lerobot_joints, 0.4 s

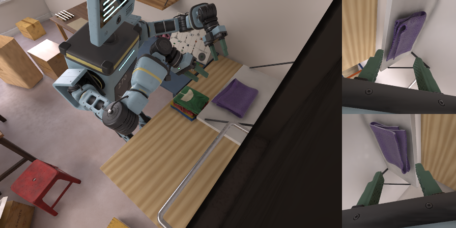R joints 122 27 -75 110 -119 89 -1, 533 -54 1279, 78 15 -61, -63 22 -75, 57. L joints 103 37 -53 95 -97 74 -63, 586 116 1275, 53 -59 -61, 63 -21 75, 55. Torso joints 481. Base. Camera 642 -659 1854, -23 54 -81, 94 34 -4
{"right_j1.pos": 122.2, "right_j2.pos": 26.8, "right_j3.pos": -75.2, "right_j4.pos": 109.5, "right_j5.pos": -118.8, "right_j6.pos": 89.0, "right_j7.pos": -0.7, "right_grip.pos": 52, "left_j1.pos": 102.9, "left_j2.pos": 37.0, "left_j3.pos": -52.7, "left_j4.pos": 94.9, "left_j5.pos": -97.1, "left_j6.pos": 73.6, "left_j7.pos": -62.8, "left_grip.pos": 50, "t1.pos": 480.5, "forward.pos": 0.0, "left.pos": 0.0, "turn_left.pos": 0.0}

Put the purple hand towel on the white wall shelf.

{"right_j1.pos": 119.9, "right_j2.pos": 28.8, "right_j3.pos": -73.4, "right_j4.pos": 116.0, "right_j5.pos": -112.8, "right_j6.pos": 91.1, "right_j7.pos": 2.5, "right_grip.pos": 73, "left_j1.pos": 101.3, "left_j2.pos": 44.1, "left_j3.pos": -53.0, "left_j4.pos": 104.9, "left_j5.pos": -96.0, "left_j6.pos": 78.8, "left_j7.pos": -53.4, "left_grip.pos": 73, "t1.pos": 480.5, "forward.pos": -0.2, "left.pos": -0.1, "turn_left.pos": 0.0}
